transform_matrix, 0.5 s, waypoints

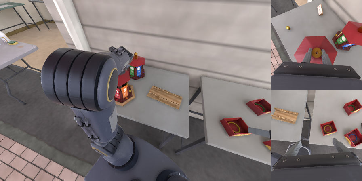R 408 -328 279, 46 21 -86, 41 -91 0, 110. L 394 425 239, 24 53 -82, 91 -41 0, 32. Camera 35 41 675, 53 34 -78, 55 -84 0
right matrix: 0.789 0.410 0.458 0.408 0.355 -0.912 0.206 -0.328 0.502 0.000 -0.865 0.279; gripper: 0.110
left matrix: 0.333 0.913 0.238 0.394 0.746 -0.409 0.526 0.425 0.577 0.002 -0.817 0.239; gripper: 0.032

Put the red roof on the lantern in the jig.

right matrix: 0.789 0.411 0.458 0.408 0.356 -0.912 0.205 -0.328 0.502 0.001 -0.865 0.279
left matrix: 0.325 0.913 0.249 0.394 0.740 -0.409 0.534 0.426 0.589 0.011 -0.808 0.208; gripper: 0.016
